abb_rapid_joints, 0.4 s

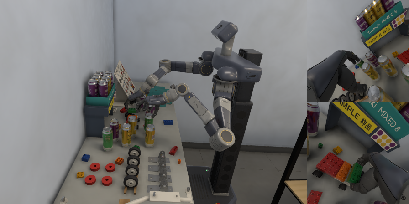R joints 13 84 -94 80 49 -73 75, 578 4 911, 0 1 -100, 100 -1 0, 57, tips 14 12 124, 24 84 125, 6 85 125, -10 43 56, -22 42 51. L joints 75 60 -69 125 39 -74 35, 493 271 1031, 37 -1 -93, -93 0 -37, 73, tips 15 -3 124, 24 -91 125, 6 -91 125, -10 -40 66, -21 -39 59. Torso joints 552. Base. Camera 485 1296 1568, -3 -91 -42, -100 0 6
T_ROB_R: MoveAbsJ [13.0,84.0,-93.8,80.1,49.3,-72.6,75.0], vmax, fine, tool0;
T_ROB_R: g_MoveTo 57.2;
T_ROB_R: Set_thumb [14.1,12.3,124.3];
T_ROB_R: Set_index [23.7,84.4,125.4];
T_ROB_R: Set_middle [5.9,84.6,125.1];
T_ROB_R: Set_ring [-10.0,43.0,55.7];
T_ROB_R: Set_little [-21.7,41.6,51.1];
T_ROB_L: MoveAbsJ [74.5,59.7,-69.2,125.3,38.8,-74.4,34.5], vmax, fine, tool0;
T_ROB_L: g_MoveTo 73.1;
T_ROB_L: Set_thumb [14.9,-2.8,124.0];
T_ROB_L: Set_index [23.9,-91.1,125.2];
T_ROB_L: Set_middle [6.5,-90.7,125.1];
T_ROB_L: Set_ring [-10.0,-39.9,65.9];
T_ROB_L: Set_little [-21.0,-39.2,59.2];
Set_torso [552.1];
Set_base [0.0,0.0,0.0];

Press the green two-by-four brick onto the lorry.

T_ROB_R: MoveAbsJ [12.5,80.9,-95.4,78.6,46.2,-71.1,76.8], vmax, fine, tool0;
T_ROB_R: g_MoveTo 42.4;
T_ROB_R: Set_thumb [17.0,51.0,113.5];
T_ROB_R: Set_index [21.8,63.2,122.5];
T_ROB_R: Set_middle [5.4,64.8,121.0];
T_ROB_R: Set_ring [-10.1,43.3,55.5];
T_ROB_R: Set_little [-21.3,41.5,51.1];
T_ROB_L: g_MoveTo 72.6;
T_ROB_L: Set_thumb [14.9,-2.2,124.0];
T_ROB_L: Set_index [23.9,-90.9,125.2];
T_ROB_L: Set_middle [6.5,-90.5,125.1];
T_ROB_L: Set_little [-20.9,-38.7,59.2];
Set_base [-0.1,0.1,0.0];
